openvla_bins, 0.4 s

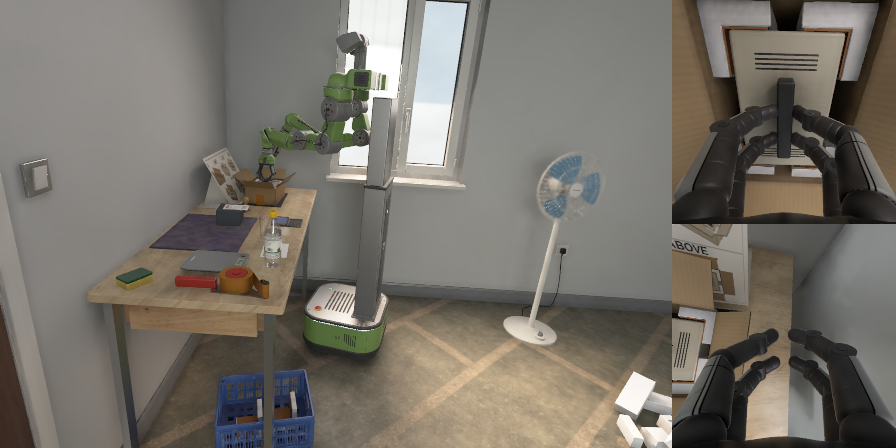R -397 -447 2493, -54 70 47, -2 -57 82, 9, tips 18 -13 147, 18 12 147, -18 13 147, -18 -13 147. L -406 -258 2306, -9 94 32, 99 11 -6, 12, tips 18 14 146, 18 -13 146, -18 -13 147, -18 14 146. Base. Camera 657, 6 -94 -33

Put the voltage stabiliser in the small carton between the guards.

128 128 128 128 128 128 20 128 128 128 128 128 128 128 128 128 128 128 128 148 139 130 128 128 128 0 128 128 128 128 128 128 128 128 128 128 128 128 128 128 128
